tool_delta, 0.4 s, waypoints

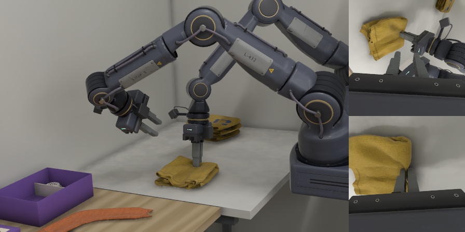R 41 553 1681, -6 99 -13, 46 15 88, 4. L -76 409 1579, 58 62 53, 30 -76 57, 26. Base. Camera 1362, -1 23 97, 100 5 0

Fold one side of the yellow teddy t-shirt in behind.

R500487478506500500496 L500500500
